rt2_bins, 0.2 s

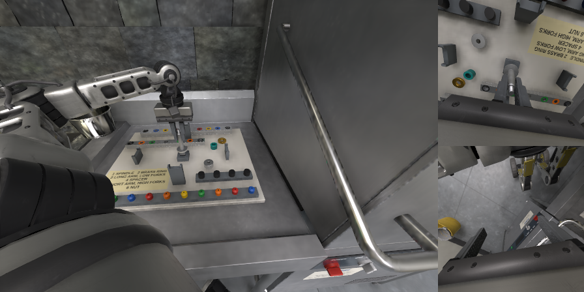R 210 -280 297, 0 0 -100, 0 100 0, 110. L 349 446 118, 0 0 -100, -70 72 0, 15. Base. Head 40 38. Camera 106 56 418, 60 51 -62, 64 -77 0

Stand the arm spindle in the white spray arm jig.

0 128 128 128 128 128 128 0 128 128 122 128 128 128 254 128 128 128 128 128
